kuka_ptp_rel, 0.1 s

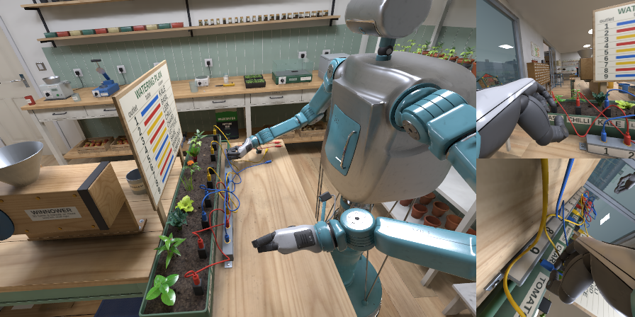R joints 8 38 -26 95 -12 2 -36, 551 -258 74, 96 -21 -17, 21 98 2, 0, tips 17 36 105, 19 55 107, 6 44 69. L joints -28 70 -1 130 -28 -35 133, 443 334 171, 63 -43 -65, -76 -50 -41, 12, tips 17 -28 106, 17 -66 108, 6 -44 74. Torso joints 380. Base. Camera 481 696 652, 1 -84 -54, -100 3 -7

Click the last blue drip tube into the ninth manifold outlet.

R: GRIP(5.9)
R: SET_index({index_x 0.5, index_y 1.6, index_z 0.0})
R: SET_middle({middle_x 0.0, middle_y 0.4, middle_z 1.1})
L: GRIP(12.4)
